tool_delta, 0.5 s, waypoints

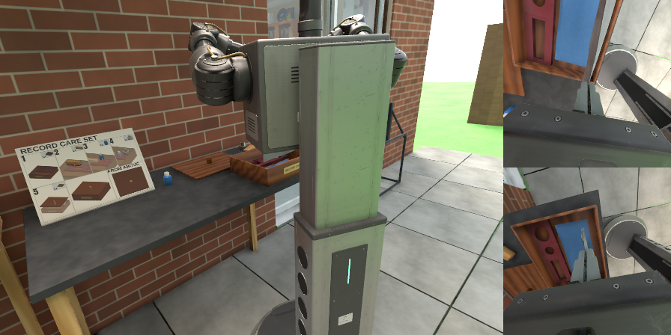R 203 260 1259, 0 100 0, 65 0 -76, 2. L 53 261 1130, 0 100 0, 66 0 -76, 2. Base. Camera 491, -2 35 94, 100 7 0

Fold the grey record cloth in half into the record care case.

R511519579500500501504 L510514578500500502503 B500500500
